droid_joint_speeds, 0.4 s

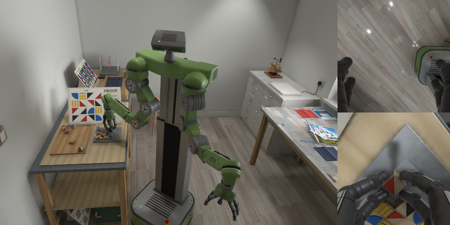R joints 92 -39 59 89 126 140 -50, 71 -482 46, 0 0 -100, 10 99 0, 18, tips 18 -16 146, 18 17 146, -18 16 146, -18 -17 146. L joints 52 -12 76 49 118 150 157, 346 532 141, 0 0 -100, 0 -100 0, 126, tips 18 74 147, 18 -74 147, -18 -74 147, -18 74 147. Torso joints 722. Base. Camera 1140 673 1094, -74 -44 -50, -53 84 5

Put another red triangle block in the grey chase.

[0.26, -0.07, 0.13, -0.03, -0.04, 0.06, -0.30, 0.86, 0.000, 0.000, 0.000, 0.000, 0.000, 0.000, 0.000, 0.004, 0.000, 0.000, 0.000, 0.000, 0.00, 0.00, 0.00, 0.00, 0.00, 0.00, 0.00, 0.00, 0.000, 0.000, 0.000, 0.000, 0.000, 0.000, 0.000, 0.000, 0.000, 0.000, 0.000, 0.000, 0.000, 0.000, 0.000, 0.000]
